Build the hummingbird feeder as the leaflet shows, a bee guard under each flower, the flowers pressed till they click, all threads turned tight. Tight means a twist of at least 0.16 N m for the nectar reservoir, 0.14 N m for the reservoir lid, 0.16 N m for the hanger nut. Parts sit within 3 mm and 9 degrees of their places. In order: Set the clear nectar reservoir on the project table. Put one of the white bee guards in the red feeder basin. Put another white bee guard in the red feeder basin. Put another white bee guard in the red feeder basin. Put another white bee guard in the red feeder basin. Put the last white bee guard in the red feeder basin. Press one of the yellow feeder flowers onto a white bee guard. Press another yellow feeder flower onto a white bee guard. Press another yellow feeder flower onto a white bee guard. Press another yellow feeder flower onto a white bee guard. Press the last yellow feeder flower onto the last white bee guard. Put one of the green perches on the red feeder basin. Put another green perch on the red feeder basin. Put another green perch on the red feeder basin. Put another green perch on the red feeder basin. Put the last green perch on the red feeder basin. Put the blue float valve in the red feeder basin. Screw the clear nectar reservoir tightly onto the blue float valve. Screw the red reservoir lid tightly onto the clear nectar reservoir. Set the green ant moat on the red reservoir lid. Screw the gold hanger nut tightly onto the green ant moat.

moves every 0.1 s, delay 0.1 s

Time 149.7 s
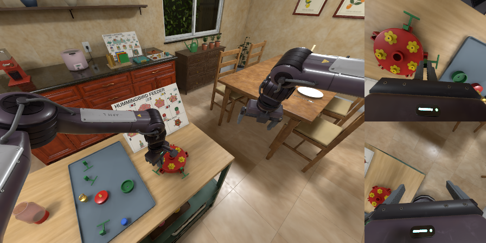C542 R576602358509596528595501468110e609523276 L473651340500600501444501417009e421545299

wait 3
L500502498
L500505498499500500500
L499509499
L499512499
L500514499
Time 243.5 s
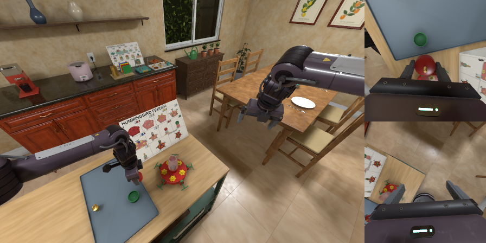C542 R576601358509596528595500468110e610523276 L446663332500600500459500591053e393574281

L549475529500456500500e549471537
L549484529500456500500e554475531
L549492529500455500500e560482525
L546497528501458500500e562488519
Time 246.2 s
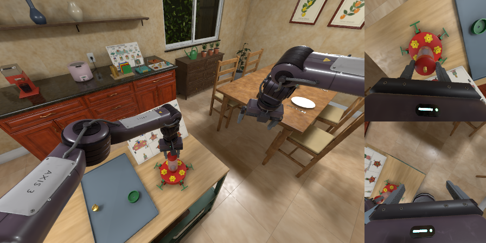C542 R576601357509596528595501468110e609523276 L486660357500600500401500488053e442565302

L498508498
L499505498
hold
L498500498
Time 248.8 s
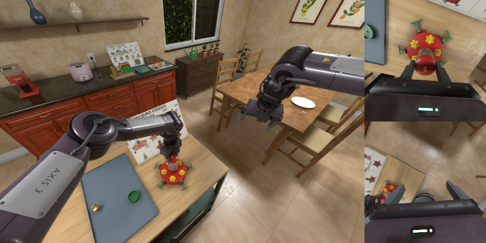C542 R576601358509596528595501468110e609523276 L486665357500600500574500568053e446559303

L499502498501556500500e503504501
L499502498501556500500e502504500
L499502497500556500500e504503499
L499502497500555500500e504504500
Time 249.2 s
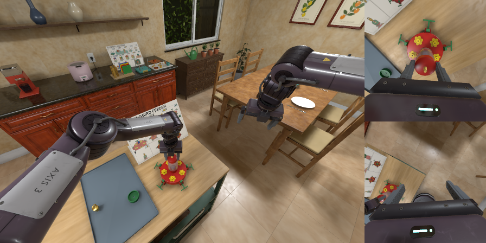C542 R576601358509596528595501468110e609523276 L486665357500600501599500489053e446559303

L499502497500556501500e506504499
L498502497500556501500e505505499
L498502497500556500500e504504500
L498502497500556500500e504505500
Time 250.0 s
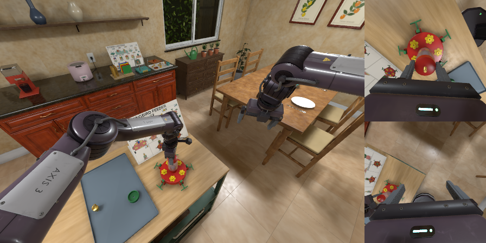C542 R576601357509596528595501468110e609523276 L486665357501600500477500403053e446558303

L498500498500547500500
L498500498501533500500
L498499498500517500511
L498499498500507500500
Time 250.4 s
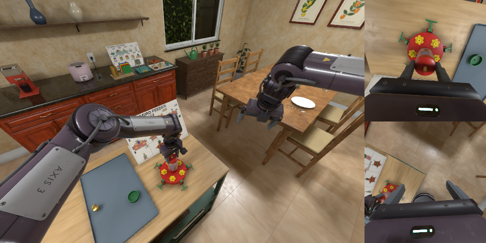C542 R576601357509596528595501468110e609523276 L486665356500600500421500438053e449553302

hold
hold
hold
hold
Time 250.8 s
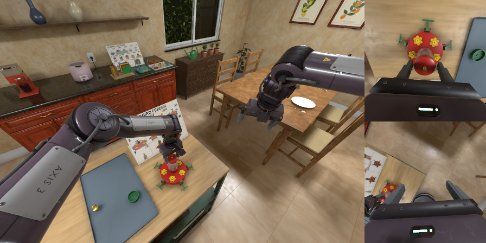C542 R576601357509596528595501468110e609523276 L486665356500600500418500443064e449552302

L499499499500490500500
L499499499500479500500
L499500498500465501500
L499500498501453501500
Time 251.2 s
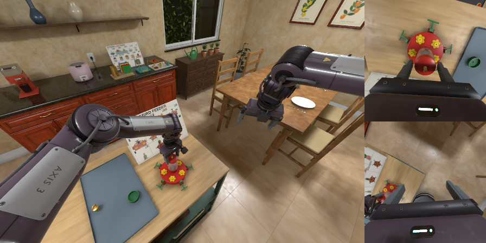C542 R576601357509596528595501468110e609523276 L486665356500600500433500426064e448554302

L498499499501447500500
L498499499500446499500
L499499498500445500500
L499499498500445500500
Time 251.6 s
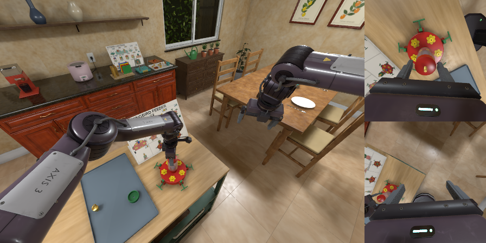C542 R576601357509596528595501468110e609523276 L486665357500600500508500400064e446559302

L499499497500445500500
L499500497500445500500
L499500498501446500500
L498499498501445500500
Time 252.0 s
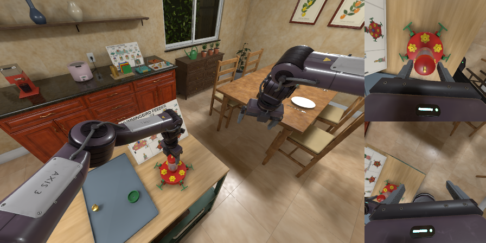C542 R576601357509596528595501468110e609523276 L486665357500600500580500440064e444565302

L498499498500445500500
L499499498500445500500
L500499498500445500500
L499499498500446500500
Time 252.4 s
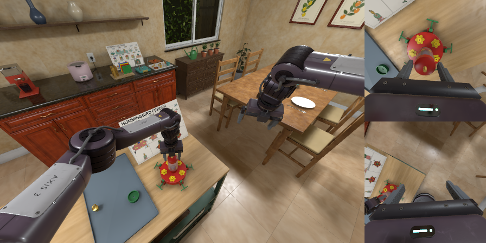C542 R576601357509596528595501468110e609523276 L486665357499600500598501520064e444570301

L499499497500445500500
L499499497501445500500
L498500497501445500500
L498499498500445499500
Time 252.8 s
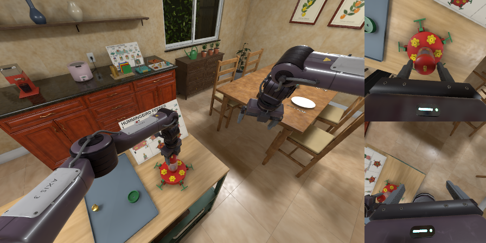C542 R576601357509596528595501468110e609523276 L486665356499600500550500587064e443574300

L498499498500445499500
L499499498500445500500
L500500498500445500500
L500499498500446500500
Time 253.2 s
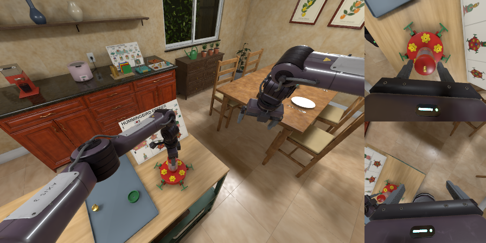C542 R576601357509596528595501468110e609523276 L486665357500600500468500595064e443578299

L498499497500446500500
L498499498500445500500
L498499497500445500500
L499499497500446500500
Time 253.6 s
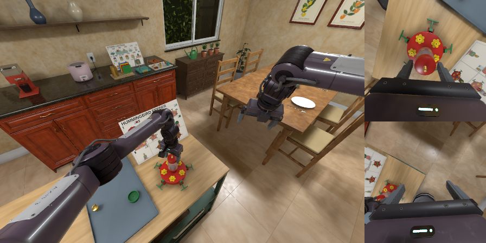C542 R576601357509596528595501468110e609523276 L486665357500600500408500539064e444581298

L499499498501451500500
L500499498501460500486
L499499498500476499500
L499499498500490499500
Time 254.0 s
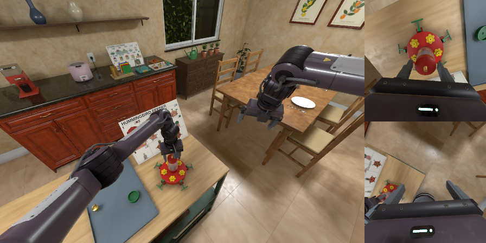C542 R576601357509596528595501468110e609523276 L486665357500600500404500473064e444584297

L499499498500497500500
hold
hold
L499499498500510500500
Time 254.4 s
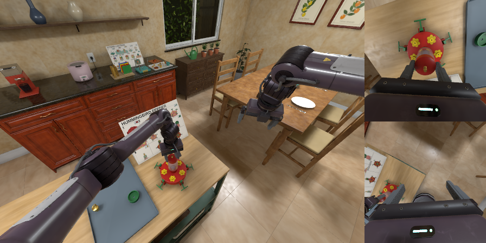C542 R576601357509596528595501468110e609523276 L486665357500600500405500468053e444584297

L499500498500521500500
L499501498500536500500
L499501498500549500500
L499501497500554500500
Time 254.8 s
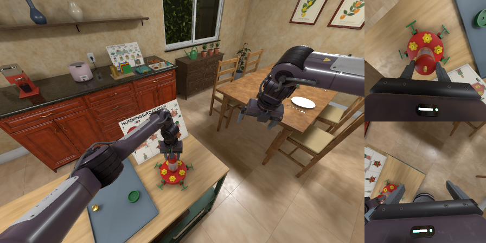C542 R576601357509596528595501468110e609523276 L486665357500600500400500509053e444583297

L499501497500556500500
L499501497500556500500
L500501497500556500500
L499501497500556500500e505490504
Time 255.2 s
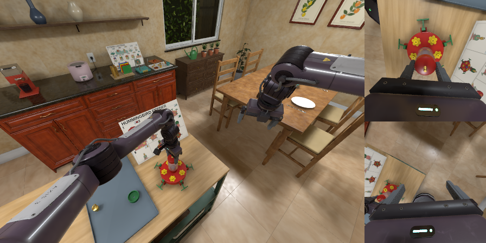C542 R576601357509596528595501468110e609523276 L486665357500600500441500581053e444581298

L499501497500556500500
L499501497500556500500
L499501497500556500500
L499501497500556500500
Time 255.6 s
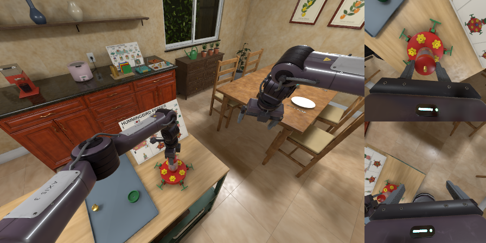C542 R576600357509596528595501468110e609523276 L486665357500600500522500597053e444577299

L499501497500557500500
L499501497500557500500
L499501497500556500500
L499501497500556500500
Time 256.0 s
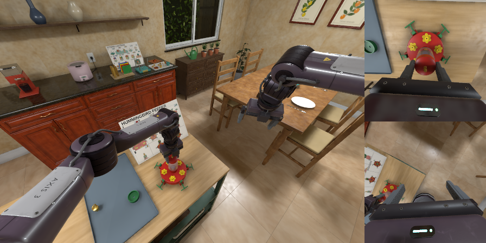C542 R576600357509596528595501468110e609523276 L486665357500600500589500547053e444573300

L499501497500556500500
L499501497500556500500
L499501497500556500500
L499501497500557500500
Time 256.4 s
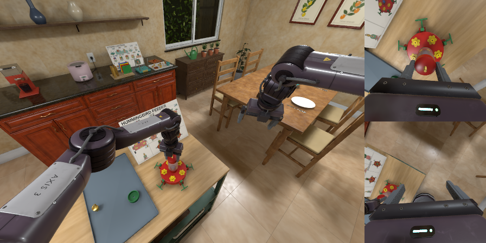C542 R576600357509596528595501468110e609523276 L486665357500600500593500464053e444569301

L499501497500556500500e509488503
L499501498500556500500
L499501498500556500500
L499501498500556500500
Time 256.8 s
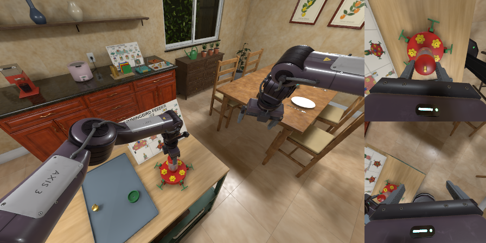C542 R576600357509596528595501468110e609523276 L486665357500600500533500406053e445564302

L499501498500556500500
L499501498500556500500
L499500498500553500500
L499500498500541500500
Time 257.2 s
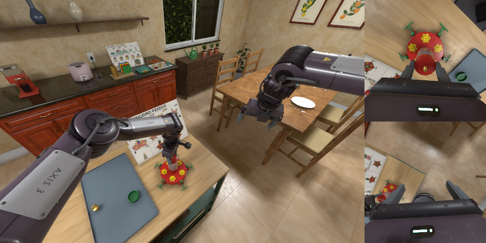C542 R576600357509596528595501468110e609523276 L486665357500600500451500413053e447558303

L499499498500527500511
L498499498500514500500
hold
hold
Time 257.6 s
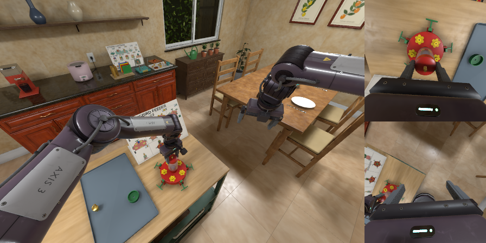C542 R576600357509596528595501468110e609523276 L486665357500600500423500436054e449554302

hold
hold
L499499498
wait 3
L499499498500490500500
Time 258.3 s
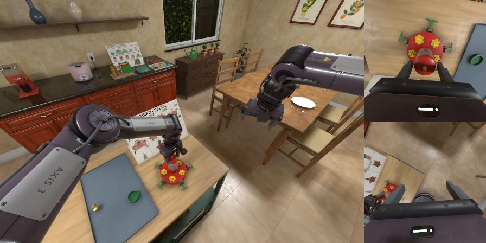C542 R576600357509596528595501468110e609523276 L486665356500600500424500435064e449554302

L499499498500478500500
L499499499500464500500
L499499499500452500500
L499499498500447500500
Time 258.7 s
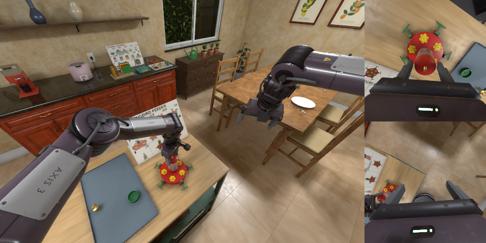C542 R576600357509596528595501468110e609523276 L486665357500600500457500410064e448556302

L499499497500445500500
L499499498501444500500
L499500498501445500500
L498500498500445500500
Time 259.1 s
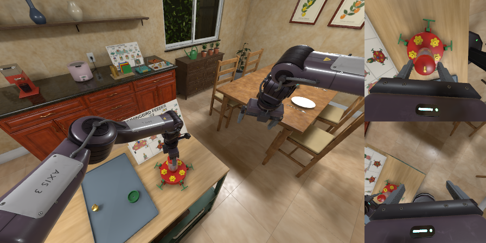C542 R576600357509596528595501468110e609523276 L486665357500600500540500408064e445562302

L499499498500448500487
L499499498500460500500
L499499498500473500500
L499499498500486500500
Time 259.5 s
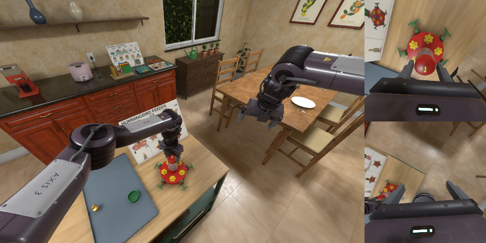C542 R576600357509596528595501468110e609523276 L486665357500600500589500455054e444567301

hold
hold
L499500497500505500497
L499502497500510500500
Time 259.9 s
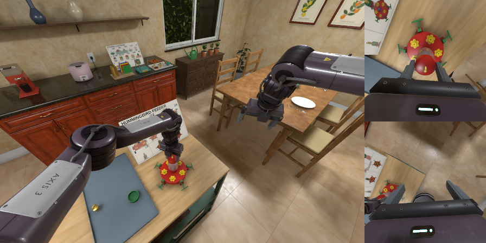C542 R576600357509596528595501468110e609523276 L486665357500600500592500461053e445568301

L499504497500519500500
L499506497500528500500
L500506497500537500500
L500507497500543500500
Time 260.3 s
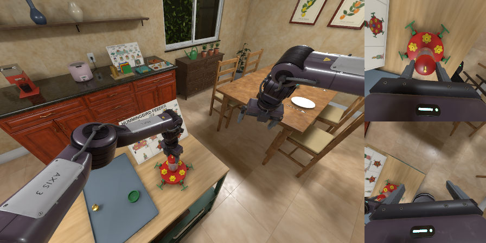C542 R576600358509596528595501468110e609523277 L486665357500600500574501433053e445567302

L499507497500542500500
L499506497499536500500
L499506497499527500500
L499505497500519500500
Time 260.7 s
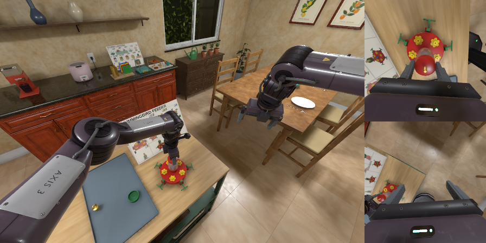C542 R576600358509596528595501468110e609523277 L486666357500600500526500404053e446563303

L499505497501511500500
hold
L499505497500502500500
hold
hold
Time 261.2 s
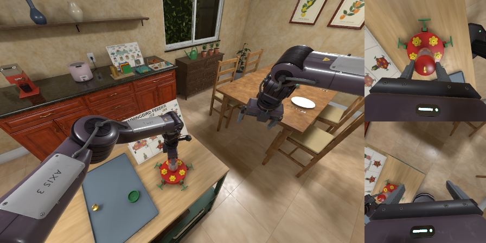C542 R576600358509596528595501468110e609523277 L486666357500600501515501401053e446562303

L499503497
L499502497
L499500497
L499498497500501500511
hold
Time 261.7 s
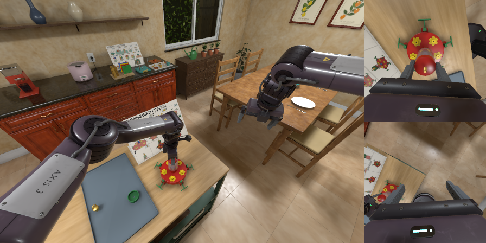C542 R576600358509596528595501468110e609523276 L486666357500600501514501401053e446562302

hold
hold
hold
hold
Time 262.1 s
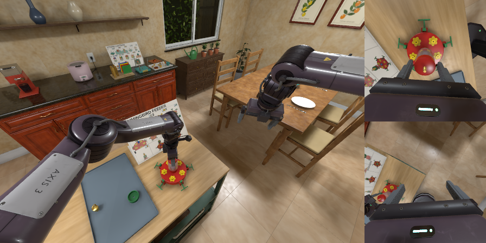C542 R576600357509596528595501468110e609523276 L486665356500600501514501401064e445561302

hold
hold
L499491498
L498483497
